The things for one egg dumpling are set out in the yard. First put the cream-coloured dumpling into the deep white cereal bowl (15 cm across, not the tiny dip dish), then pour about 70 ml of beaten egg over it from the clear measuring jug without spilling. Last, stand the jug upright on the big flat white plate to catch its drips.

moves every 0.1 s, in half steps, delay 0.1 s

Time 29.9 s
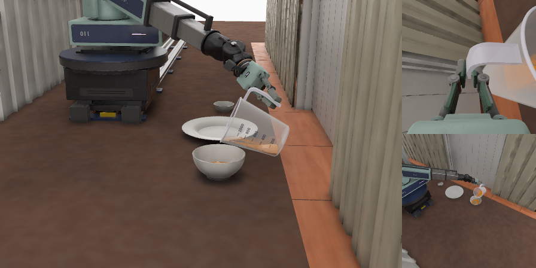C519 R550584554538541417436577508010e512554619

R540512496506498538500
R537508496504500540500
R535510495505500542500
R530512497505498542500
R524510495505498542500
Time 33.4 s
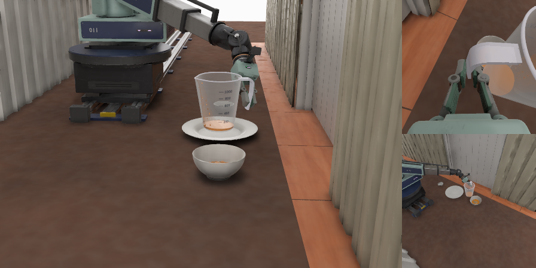C519 R537593598507561421407476473010e516551659

B433500503
B433500503
B435500502
B439500502
B444500502
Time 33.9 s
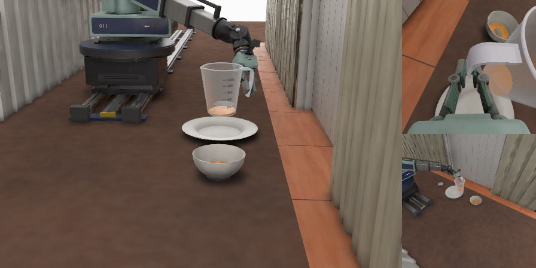C519 R541593635508561421407476472010e519552696

B450500502
B457501501
B466501501
B476500501
B486500501
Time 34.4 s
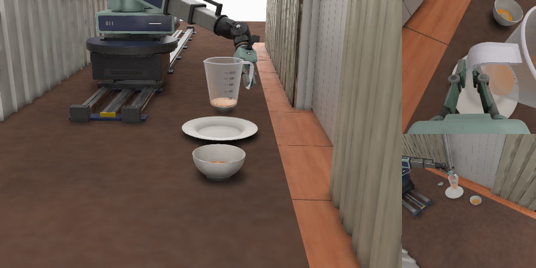C519 R544593657509561421407476471010e521551718

hold
hold
B500500500
hold
hold
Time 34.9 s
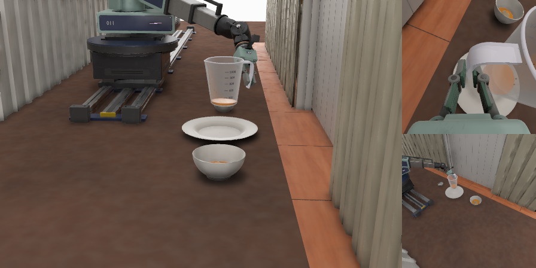C519 R544593658509561422407476471010e521551720

hold
hold
hold
hold
hold
